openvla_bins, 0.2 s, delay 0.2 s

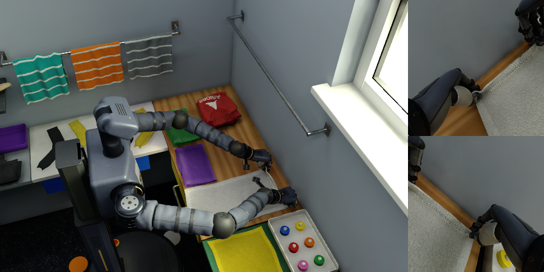R 380 298 1874, 24 57 78, 85 -51 11, 0, tips 15 36 125, 21 49 125, 8 50 126, -13 47 122, -28 49 109. L 303 162 2006, 26 64 72, -95 29 9, 0, tips 16 -43 124, 23 -54 127, 3 -49 126, -12 -47 122, -28 -49 109. Base. Camera 2397, -1 -69 -73

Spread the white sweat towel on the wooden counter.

131 128 129 128 128 128 0 128 128 128 128 128 128 128 128 128 128 128 128 128 128 128 132 128 129 130 127 128 0 128 128 128 128 128 128 128 128 128 128 128 128 128 128 128 128 128 128
